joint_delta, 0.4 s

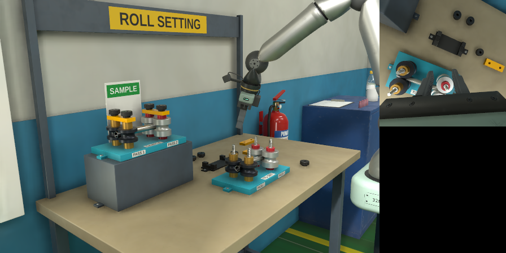R joints 86 12 10 115 -10 37 -8, 135 -481 1034, 1 -30 -96, -88 -45 14, 38. Torso joints 519. Base. Camera 1135 193 1272, -72 -66 -20, -67 74 -3

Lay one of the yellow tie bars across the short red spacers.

R638596525409528570084505 B500500500
